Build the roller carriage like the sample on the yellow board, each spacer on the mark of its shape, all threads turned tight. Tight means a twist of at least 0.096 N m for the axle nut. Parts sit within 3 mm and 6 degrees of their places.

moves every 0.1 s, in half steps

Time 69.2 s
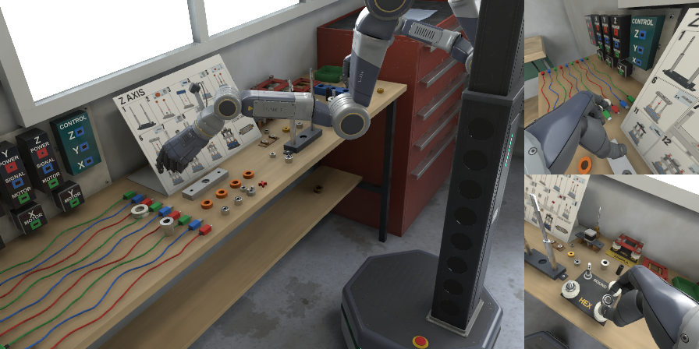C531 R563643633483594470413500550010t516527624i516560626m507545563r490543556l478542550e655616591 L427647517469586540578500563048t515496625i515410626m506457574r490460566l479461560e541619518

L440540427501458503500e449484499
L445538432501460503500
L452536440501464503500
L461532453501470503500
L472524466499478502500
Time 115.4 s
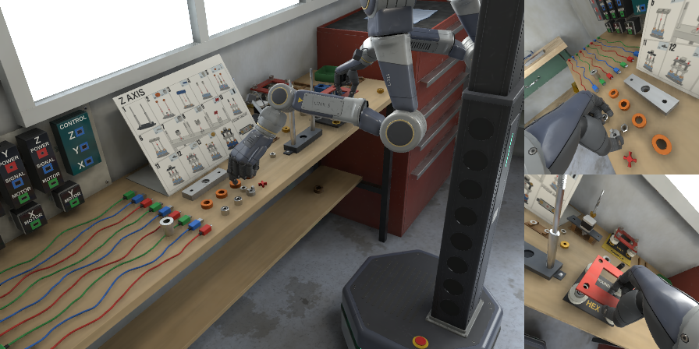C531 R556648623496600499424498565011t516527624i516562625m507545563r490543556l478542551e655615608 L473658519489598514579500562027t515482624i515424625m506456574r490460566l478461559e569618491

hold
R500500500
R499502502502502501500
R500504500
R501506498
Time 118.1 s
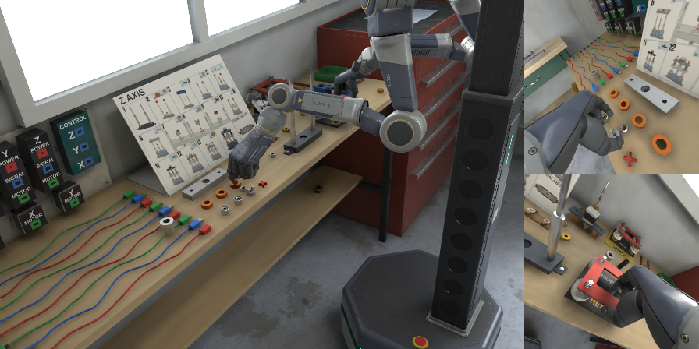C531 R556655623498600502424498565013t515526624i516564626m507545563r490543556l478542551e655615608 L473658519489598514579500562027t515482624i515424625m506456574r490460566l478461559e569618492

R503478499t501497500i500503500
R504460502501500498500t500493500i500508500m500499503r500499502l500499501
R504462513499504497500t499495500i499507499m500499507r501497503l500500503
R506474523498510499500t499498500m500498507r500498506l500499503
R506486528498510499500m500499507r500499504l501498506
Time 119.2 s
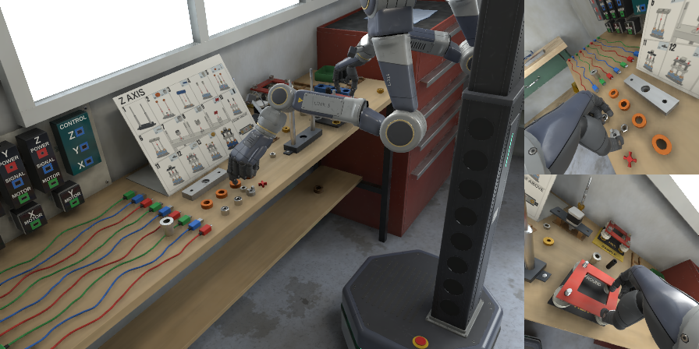C531 R557647629500600500429500571021t515521624i515573625m507543574r490540564l478539559e651617604 L473658519489598514579500562027t515482624i515424625m506456574r490460566l478461559e569618492

Rt500496501i500504501
Rt499486502i499515502
Rt500475501i500526500
Rt500472498i500527497r500500501
Rt501480497i501518497l501500501
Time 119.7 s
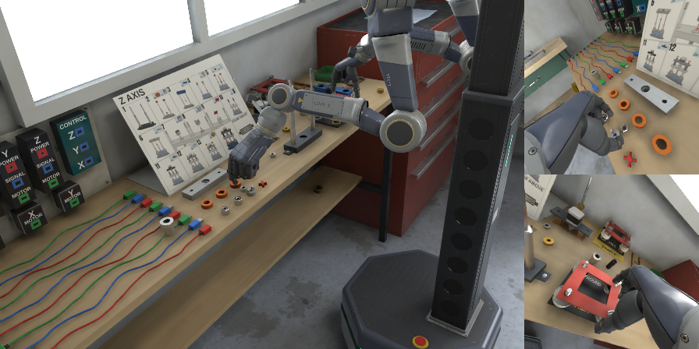C531 R557647629500600500429500571062t515494625i515601625m507543574r490540566l478539559e651617604 L473658519489598514579500562027t515482624i515424625m506456574r490460566l478461559e569618492

hold
Rt500496499
hold
R502498501t500503501i500491502
R504492513500506500500t500512501i500483500
R507488526500510500500i500484497
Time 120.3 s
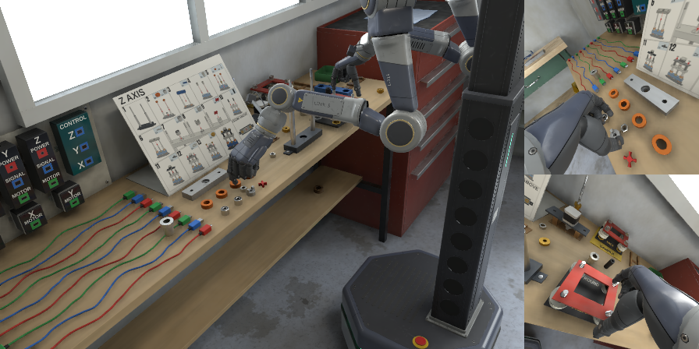C531 R557646631500600500431500573057t515495625i515592625m507543574r490540566l479539560e651617604 L473658519489598514579500562027t515482624i515424625m506456574r490460566l478461559e569618492

R509490536500514500500t500511500i500488491
R510494543500516500500t500508496i501488483
R511498550500520500500t500511490i501489486
R513502558500522500500t500513483i501490492
R513506563502522501500t501510486i501492499
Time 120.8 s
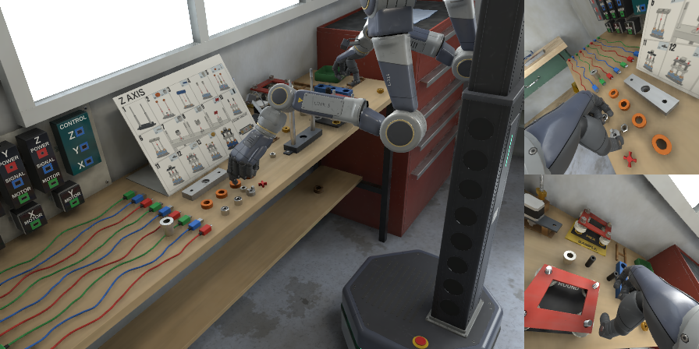C531 R560645645500600499446500584029t516514612i517574608m507543574r490540566l479539560e645619600 L473658519489598514579500562027t515482624i515424625m506456574r490460566l478461559e569618492

R513512563502524501500t501511491i501495500
R512516564500524500500t500503499i500498499
R512518564500524500500t500508498i501491497m500500498r500500498l500500498
R513518563503524499500t500503499i500499500m499500500r500500499l500499500
R513518563502524501500r500500501
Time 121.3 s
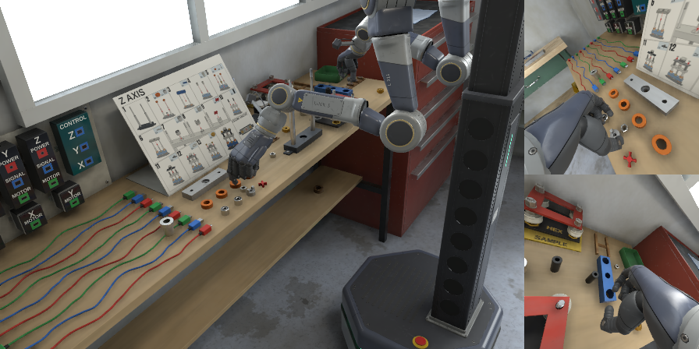C531 R563650663500600500466500594016t516523606i517567607m506543573r490540565l479539559e634621595 L473658519489598514579500562027t515482624i515424625m506456574r490460566l478461559e569618491

R513520563502524501500i499503501r500500501l500500501
R513520563502524501500t501501500i500502500
R514520561500522500500i500501500e429498489
R512520560500522500500
R509518554502520501500
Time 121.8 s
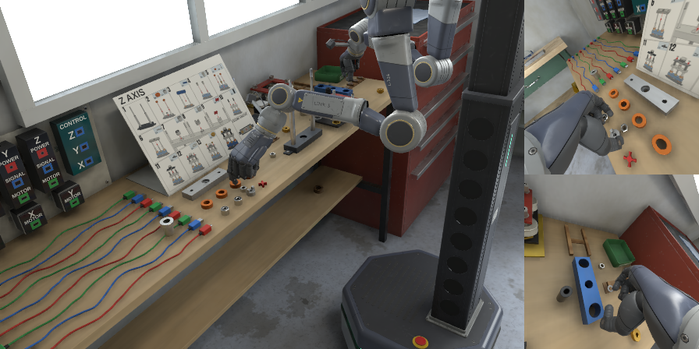C531 R566656681500600499488501599017t517524606i517570607m506543574r490540566l479539560e616621592 L473658519489598514579500562027t515482624i515424625m506456574r490460566l478461559e569618491

R511516550503518499500
R511514541501516498500
R509510536500514500500
R507508530502512501500
R506508523502510501500
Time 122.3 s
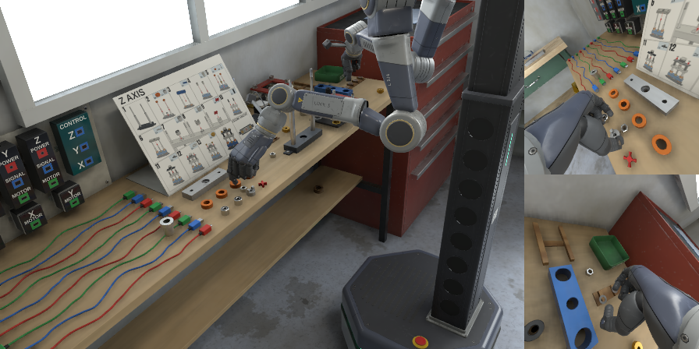C531 R568660691500600500502500600017t517524606i517570607m506543574r490540566l479539560e603618595 L473658519489598514579500562027t515482624i515424625m506456574r490460566l478461559e569618491

R504504513
hold
hold
hold
R503516499
R504534500
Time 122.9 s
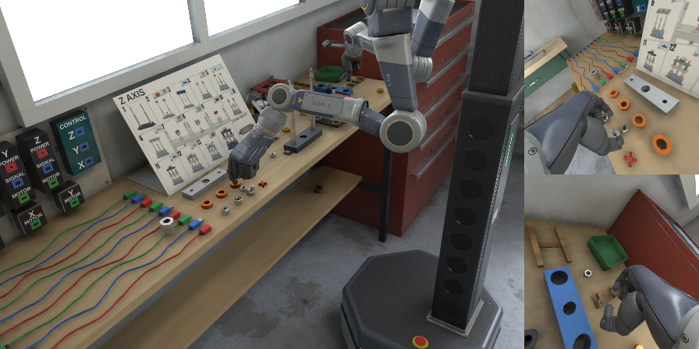C531 R568662693500600500503500600017t517524606i517570607m506543574r490540566l479539560e602618596 L473658519489598514579500562027t515482624i515424625m506456574r490460566l478461559e569618491

R506540501
R504536500
R503524499
R501514498
hold
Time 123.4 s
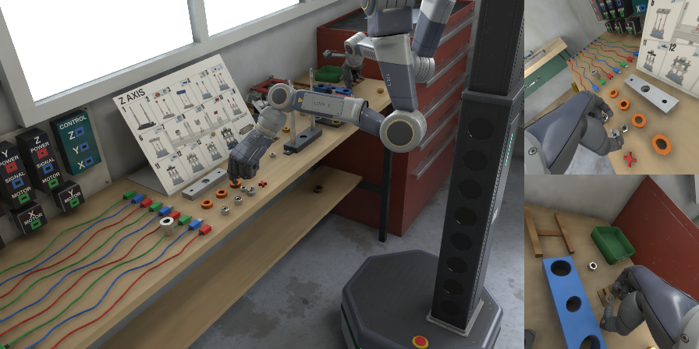C531 R568670693500600500503500600017t517524606i517570607m506543574r490540566l479539560e603619596 L473658519489598514579500562027t515482624i515424625m506456574r490460566l478461559e569618491

hold
R502498501
hold
Rt500504500i500496500
hold
Rt500504500i500495500
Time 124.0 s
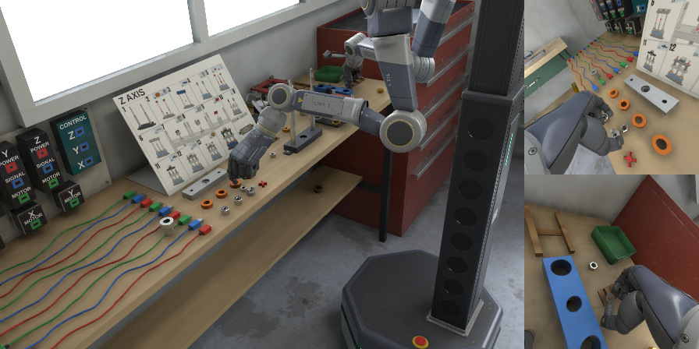C531 R568670693500600500503500600012t518527606i517567607m506543574r490540566l479539560e603619596 L473658519489598514579500562027t515482624i515424625m506456574r490460566l478461559e569618491

Ri501495500
Rt500502500
Rt500502500i501495500
Rt500503500i500495500
Rt500503500i500495500
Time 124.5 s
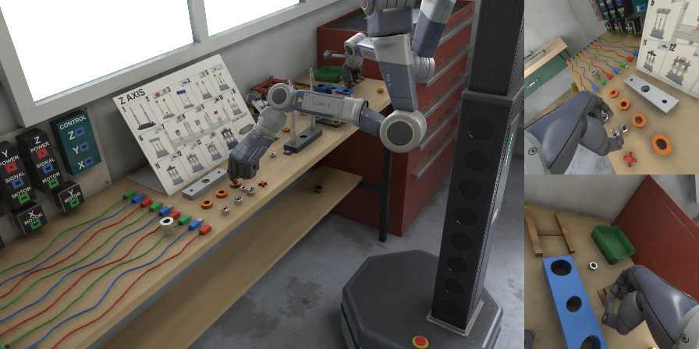C531 R568670693500600500503500600006t517531606i518561608m506543574r490540566l479539560e603619596 L473658519489598514579500562027t515482624i515424625m506456574r490460566l478461559e569618491

Rt500499500i500499500
Rt500502499i500498498m501501499r500500498l500500498
Ri501497498m501500497r500500497
Rt501504499i501496498r500500497l501500497
Rm500500497r500500497
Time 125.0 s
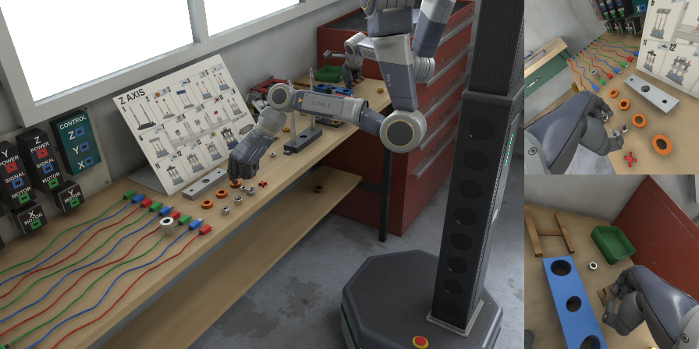C531 R569670693500600500503500600005t518532606i518560608m507543571r490540563l479539557e603619596 L473658519489598514579500562027t515482624i515424625m506456574r490460566l478461559e569618491

Rt500503499m500500497r500500497l501501497
Rm500500497r500500497
R499498497m500500497r500500497l500500498
R495486488500492500500m500500497r500501498l500500498
R487470473500484500500
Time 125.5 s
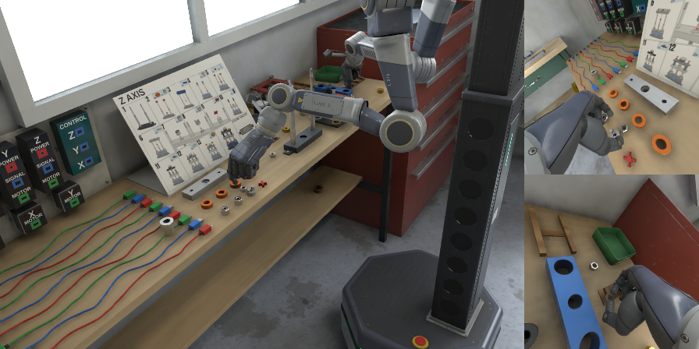C531 R567668691500600500499500600004t518532606i518561608m507543566r490540559l479540554e604619595 L473658519489599514579500562027t515482624i515424625m506456574r490460566l478461559e569618491

R477458453500476500500i501494497m500501498r500501498l500501498
R471454438500470500500r500501499
R464456428500468500500l500501499
R461462422500466500500r499501499
R458466418500464500500
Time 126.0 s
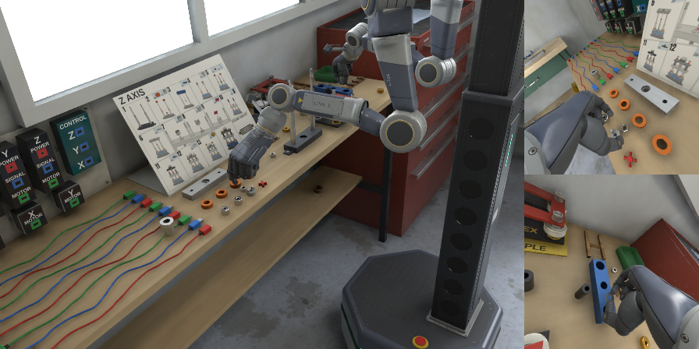C531 R558657672500600501469499595005t518532607i518560608m507544565r490542558l478541552e619622592 L473658519489598514579500562027t515482624i515424625m506456574r490460566l478461559e569618491

R458468418498464499500
R459472417497464501500
R457474416499464502500
R457476416500462500500
R457478416498462499500
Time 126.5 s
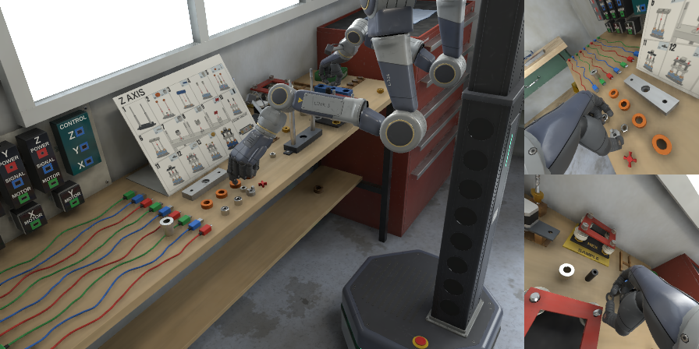C531 R545649649500600501438500578005t518532607i518560608m507544565r490542557l478541552e628622594 L473658519489598514579500562027t515482624i515424625m506456574r490460566l478461559e569618491

R457484416497462501500
R456490418499462502500
R462498425500466500500
R467502436500470500500
R476506450499476502500
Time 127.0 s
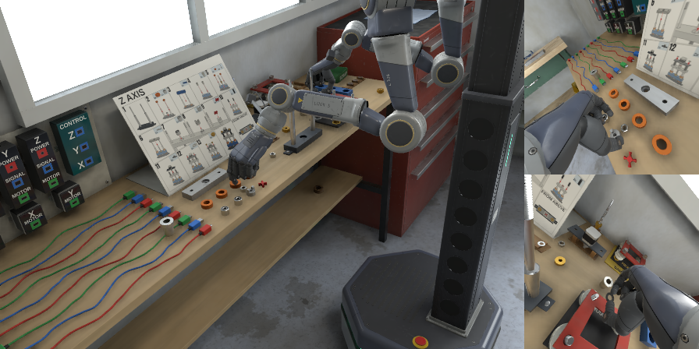C531 R534648629500600500416500554005t518532607i518560608m507544565r490542557l478541552e628622595 L473658519490598514579500562027t515482624i515424625m506456574r490460566l478461559e569618491

R484508465499484502500
R494506481500492500500
hold
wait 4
R502500501
hold
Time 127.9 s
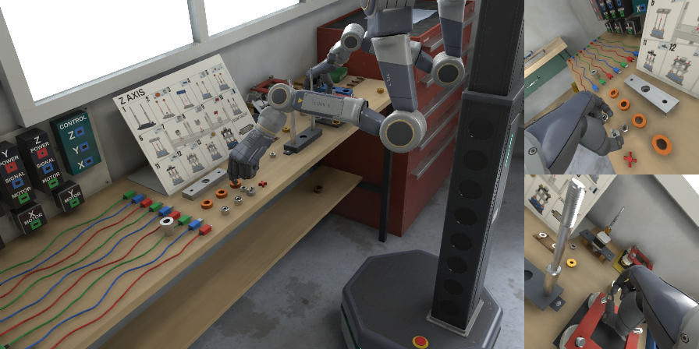C531 R533650625500600500413500550005t518532607i518560608m507544565r490542557l478541552e628622595 L473658519489598514579500562027t515482624i515424625m506456574r490460566l478461559e569618491

hold
R502498501
hold
R502500501t500504498i501494498 L502502501t500496500i500504500
R502506501t500505497i501493497m500500499r500501499 L499516502500502500500t500495500i500505500
R503510504t500506497i501492496l500501499 L496530504500506500500t500495500i500505500
R503512504m500501498 L495536506500506500500t500496500i500505500
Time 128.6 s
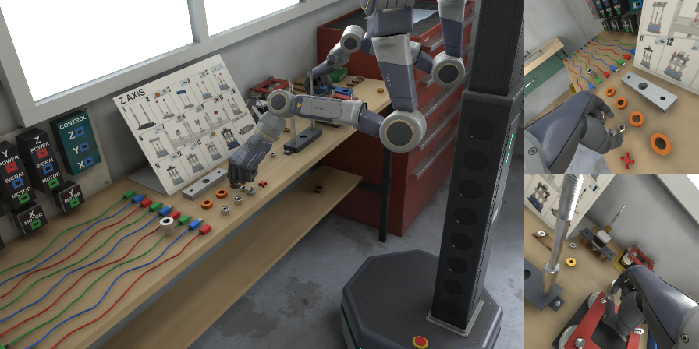C531 R533651626500600500413500550005t518532606i518560608m507544564r490543557l478542551e628622595 L472663520490599514580500560020t515478624i515429625m506457574r490460566l478461559e569618492

R502512501 L497534505t500496500i500505500
R503510499 L498524504t500496500i500505500
R503510499 L499512502t500496500i500505500
R502514501 Lt500495500i500505500
R502516501 L503500499t500495500i500505500
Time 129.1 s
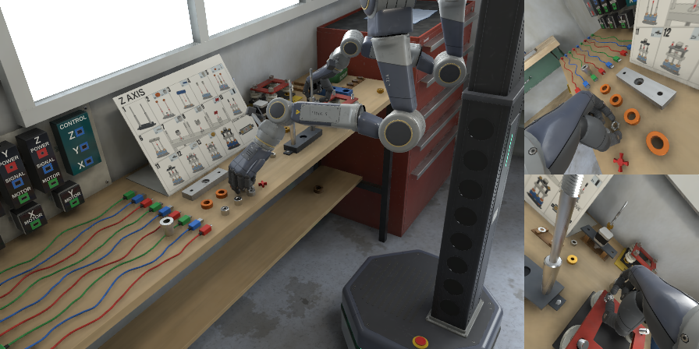C531 R533655626500600500413500550005t518532607i518560608m507545563r490543556l478542551e629622595 L471668520490599514581500559010t515472625i515436626m506457574r490460566l478461559e568619493

R502512501 Lt500495500i501506500
R502508501 Lt500495500i501506500
Lt500495500i501506500
Lt500497499i500503499
Lt500492497i501506497m500500499r500500499l500500499
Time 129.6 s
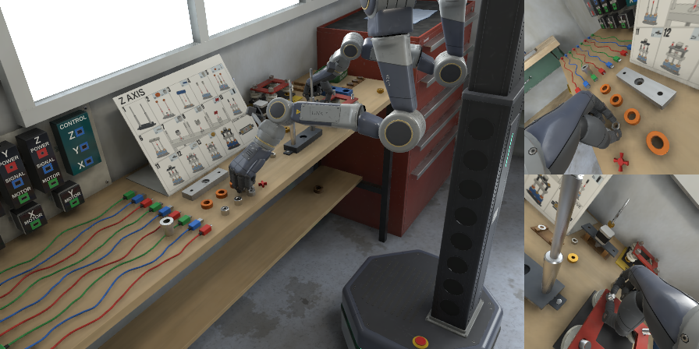C531 R533656626500600500413500550005t518532607i518560608m507545563r490543556l478542551e630622595 L471668520490599514581499559006t516470625i516441626m506456574r490460566l478461559e569619493

Lt500488496i501510496m500500497r500500497l501500497
Rt500503499i501495498 L502496501499502502500t501487496i502511496
Rt500501499i500498499 L502478505m500500497r500500497
Rt500499500i500501500 L502458514500502500500t501490497i501509497m500500497r500500497l501499498
Rt500498500i500503500 L501448538500506500500t501494498i501506498m500500497l500500498e491506522
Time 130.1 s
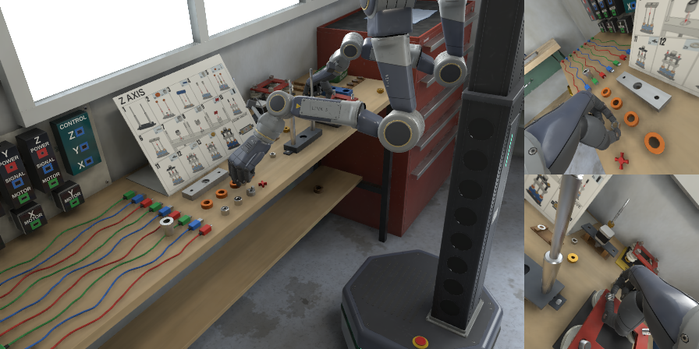C531 R533656626500600501413500550006t518532607i518560608m507545563r490543556l478542551e630622595 L471662523490599514582500558005t515468624i516441625m506456570r490460562l479460556e568619494

R503498499t500496500i500504500 L503444564500512500500t500495499i500505499m500500497r500500497l500500498e487510538
R503482499t499493500i499508500m500499503r500499502l500499501 L504450585500516500500m500500497r500499498l500499498
R505462503500502500500t499494501i499507500m500499506r500498504l501498505 L504456594500518500500t501495499
R525458517500512500500t499497500r500499503l500499503 L507460598500518500500r500498499
R547464535500526500500i500502499m500500506r500497504l501498504 L509460597502516501500
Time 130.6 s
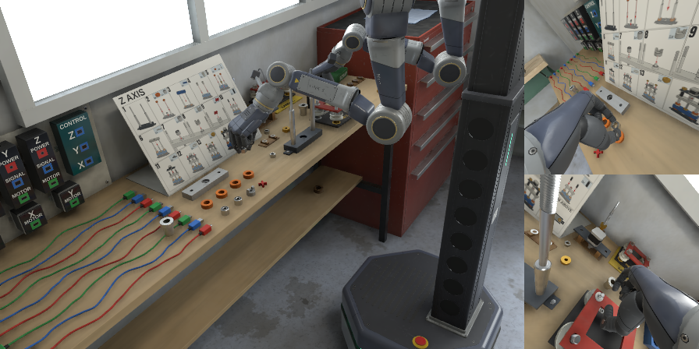C531 R536649629500600501417500556017t517524607i517569608m507544568r490541560l478540555e630622595 L472650548493599515590500544006t515469624i516441626m506456567r490459559l479459553e566622511

R567466549498538499500t500500499m500500505r500499505l501498503 L515458595502516501500
R579464558498546499500m500499505 L518458594500516500500
R581464561500548500500r500501504l500500502e530498511 L523458592500516500500
R583464562500548500500r500500502 L527458592500514500500
R583464562500548500500r500500501l500500501 L533458590500512500500e507486562
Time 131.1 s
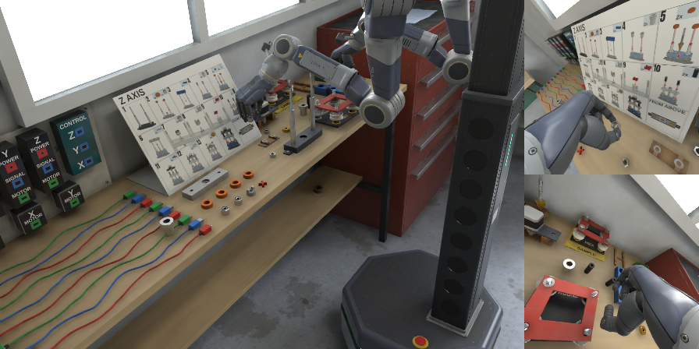C531 R558639646499600500449500586017t517524606i517569607m507543574r490540566l478539558e638621598 L478638574495599516595500531006t516469624i516441626m506456567r490458559l479459553e565620531

R583466562501548498500l500500501 L540462585502512501500e511484553
R583466562501548498500 L550466583502512501500
R583466562500550500500 L556470580500510500500
R581466561500548500500 L562472576500508500500
R579466560501546498500 L569474573500508500500
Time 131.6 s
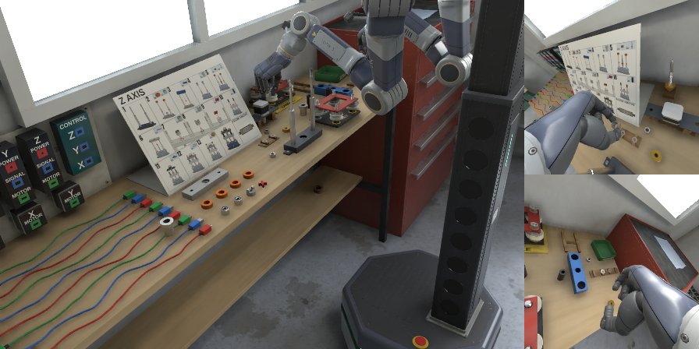C531 R581630664499600500494500600017t517524606i517569607m507543574r490540566l478539559e634622595 L493629597496598517598500521006t516469624i516441626m506456567r490458559l479459553e569616543

R573468555501544498500 L575474569500506500500
R564474546501540498500 L578474564500504500500
R551480537501530498500 L582476559501504498500
R538484526501522498500 L585476554e530480524
R521490513e460494500 L588484551500502500500e534480522
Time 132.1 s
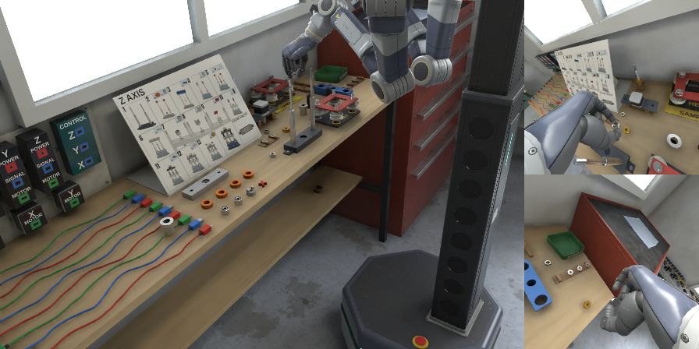C531 R595624675500600500524500597017t517524606i517569607m507543574r490540566l478539559e615621593 L516623615497598517598500518006t516469624i516441626m506456567r490458559l479459553e576612549

Re481498497 L587500549500502500500
R499498497500500500500 L571534538
L551566528t500495499i501505498l500500501
L532578516t500493499i501506498
L521574508t500494499
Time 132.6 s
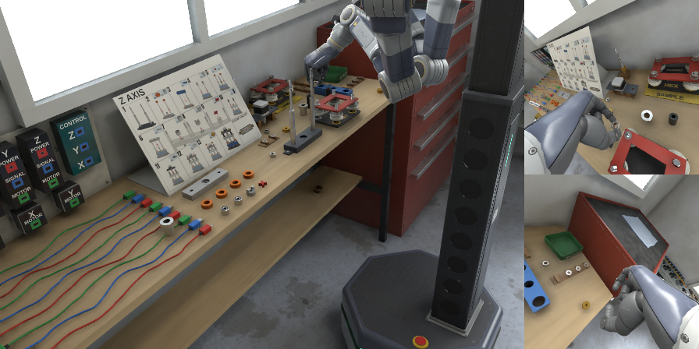C531 R595624675500600500524500597017t517524606i517569607m507543574r490540566l478539559e612621593 L531637624497599517598500518006t515469625i516441625m506456567r490458559l479459554e580611548

L513558505t500492498i501506498l500500499
L508540502t501494498i501505498
L504520497
hold
L501498498t500495499l500500501
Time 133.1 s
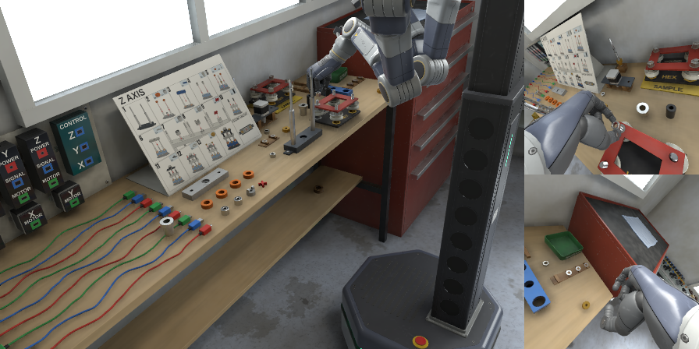C531 R595624675500600500524500597017t517524606i517569607m507543574r490540566l478539559e612621593 L533644624497598517598500518005t516469624i516441625m506456566r490458559l478459553e579613545

hold
hold
hold
R500498496 L499498497
R498498495 L497498496
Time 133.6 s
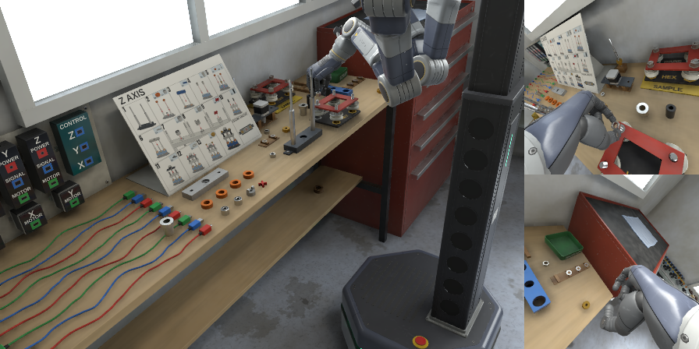C531 R595624675500600500524500597017t517524606i517569607m507543574r490540566l478539559e612621593 L533644624497598517598500517006t515469624i516441625m506456566r490458559l478459554e579613546

hold
hold
hold
L500504496
L498510495
L498512495
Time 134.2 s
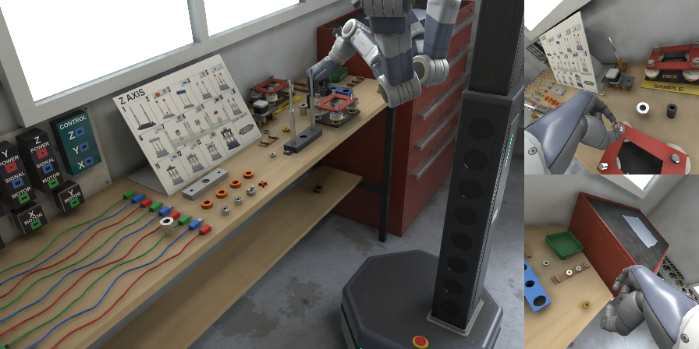C531 R595624675500600500524500597017t517524606i517569607m507543574r490540566l478539559e613621593 L532646624497598517598500517006t515469624i516441625m506456566r490458559l478459554e579613545

L499512497
L501514498
L499516497t501494498i500504499
L499512497
L502508496
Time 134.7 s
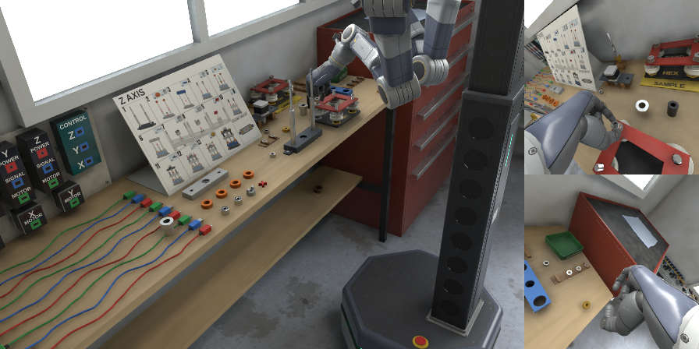C531 R595624675500600500524500597017t517524606i517569607m507543574r490540566l478539559e613621593 L532650624497598517598500518005t515468624i516440625m506456566r490458559l478459554e578614544

hold
hold
hold
R491512509 L499500497t500498500i500503500
R481526524 Lt500501500i500501500
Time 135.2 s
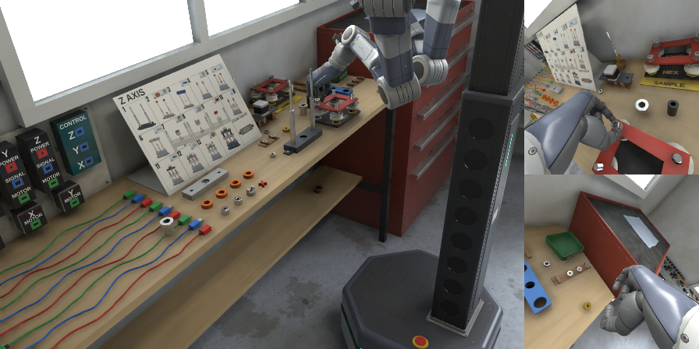C531 R593626676500600500524500597017t517524606i517569607m507543574r490540566l478539559e612621593 L532650624497598517598500517006t516469624i515440626m506456566r490458559l478459554e578614544

R470544537 L499490497t500502500i500499500
R461558545 L499476497t500502500i500497500
R460566549 L491456495500504500500t500503500i500496500
R459572551 L477440493500506500500t500509500i500489500m500500502r500500502l500500502
R458574553 L456430489500510500500t500511500i500487499m500502504r500500503e499492515
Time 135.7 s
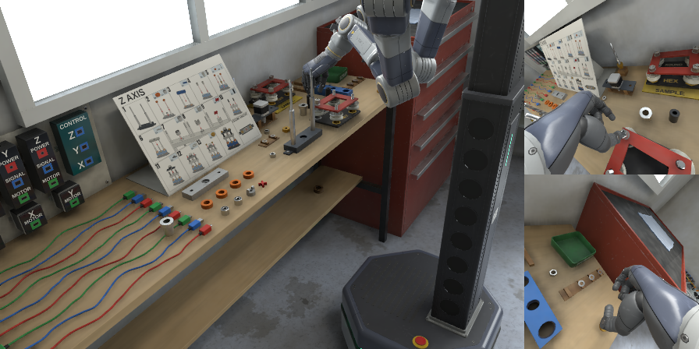C531 R583644690500600499524501597017t517524606i517570607m507543574r490540566l478539559e604619595 L528639623498599517599500514016t516475624i516432626m506456567r490458560l478459555e578613545

R458570553 L437428484500516500500m500502504r499500503
R461562545 L418452476500522500500m500500505l500500502
R468554537 L404482469500526500500t499502500i499498500m500499504r500500502
R476542530 L402498459502530501500r500500502l500500502
R483528521 L407506449502532501500
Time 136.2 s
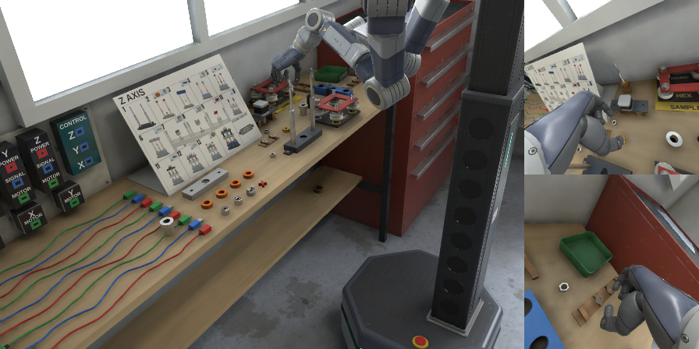C531 R574659702500600499524501597017t517524606i517570607m507543574r490540566l478539559e594615601 L504632615502598517599499490027t515482624i515424625m506457574r490458564l478459558e572614546

R491512509 L417510434502534501500r500501501
R500502500 L430510422501534503500r500501501l501501501
L448512409499534502500
L465516400500534500500r500501501
L484528398500532500500
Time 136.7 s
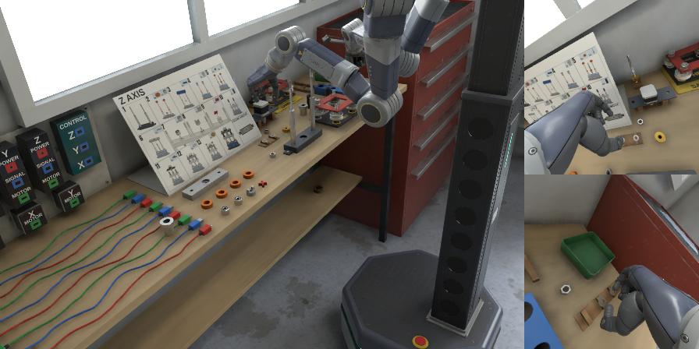C531 R573660702500600500524500597017t517524606i517570607m507543574r490540566l478539559e594615602 L488636591507598516591500459027t515482624i515424625m506457574r490459565l478460559e564620532

L496540402500530500500r500501501l500501501
L504550408500526500500
L509558415500522500500
L511562429500518500500
L511562447501512498500
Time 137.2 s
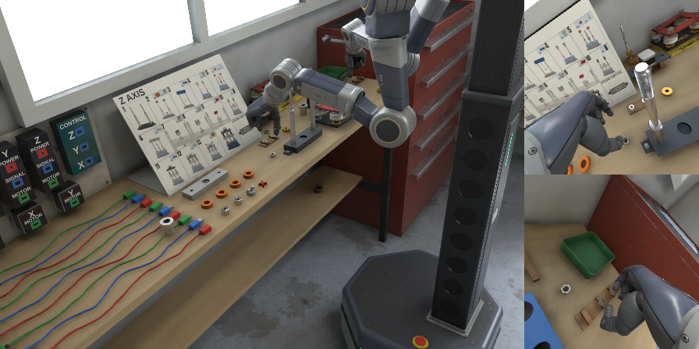C531 R573660702500600500524500597017t517524606i517570607m507543574r490540566l478539559e594615602 L490651569510599513580500440027t515482624i515424625m506457574r490460566l478461560e567621505

L506552465501508498500e504490444
L505538478500506500500e501492462
L504520488
hold
hold
L502498501
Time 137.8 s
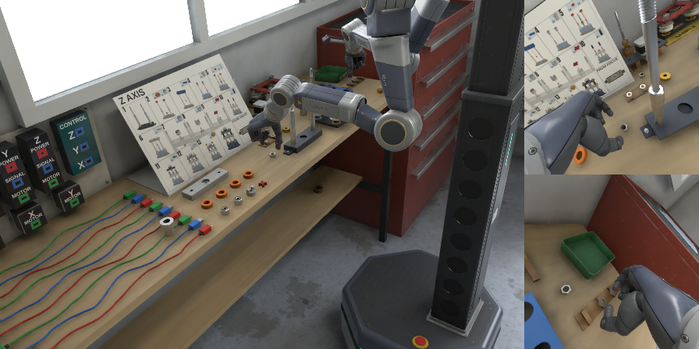C531 R573660702500600500524500597017t517524606i517570607m507543574r490540566l478539559e594615602 L491658564511599513578499437027t515482624i515424625m506457574r490460566l478461560e567620496

hold
hold
L502500501
R503500499 L504500502
hold
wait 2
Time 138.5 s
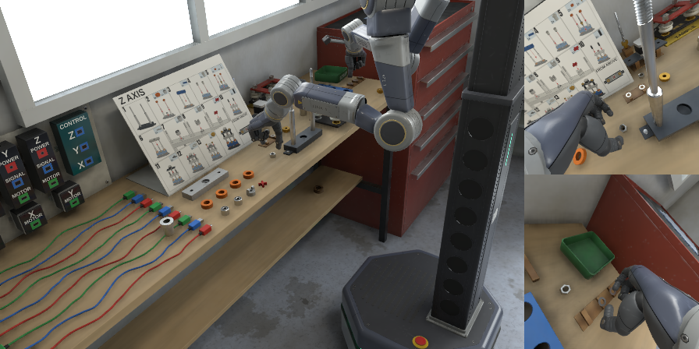C531 R573660702500600500524500597017t517524606i517570607m507543574r490540566l478539559e594615602 L491658565511599513578499437027t515482624i515424625m506457574r490460566l478461560e567620497

R503516499
R504534500
R506538501
R504534500
R501524498
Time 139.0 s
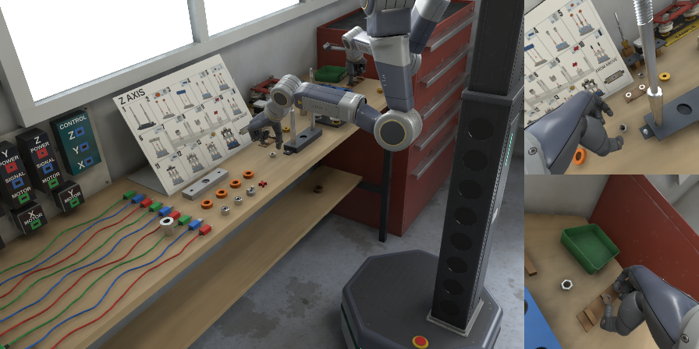C531 R574668703500600500524500597017t517524606i517570607m507543574r490540566l478539559e595615603 L491658565511599513578499437027t515482624i515424625m506457574r490460566l478461560e567620497

R501514498
hold
hold
hold
hold
Rt500504500i500496500
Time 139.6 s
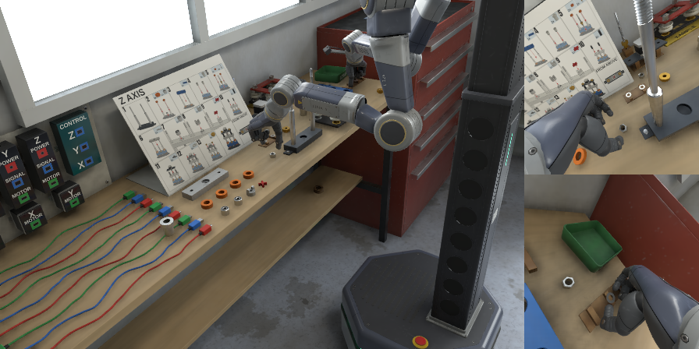C531 R574670703500600500524500597017t517525606i517569607m507543574r490540566l478539559e596615603 L491658565511599513578499437027t515482624i515424625m506457574r490460566l478461560e567620497

R500498500t500505500i500495500
hold
Ri500495500
Ri500495500
Rt500502500
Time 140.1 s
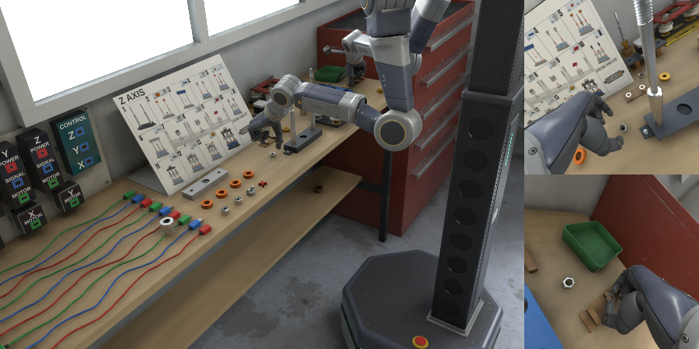C531 R574670703500600500524500597007t517530606i518562608m507543574r490540566l478539559e595615603 L491658565511599513578499437027t515482624i515424625m506457574r490460566l478461560e567620497

Rt500503500i500495500
Rt500503500i500495500
Rt500499500i500499500
Rt501502498i501498498m500500499r500501499l501500499
Rt501503498i501497497m500500497r500500497l501501497
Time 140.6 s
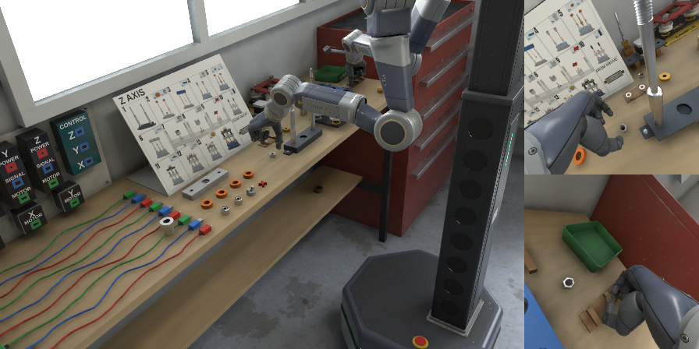C531 R574670703500600500524500597005t518531606i518560608m507543573r490540565l479539559e595615603 L491658565511599513578499437027t515482624i515424625m506457574r490460566l478461560e567620497

Rt501505498i501496498
Rt500503499m500500497r500500497
Rm500500497r500500497l500500498
Rm500500497l500500498
R500498496m500500497r500500497l500501498
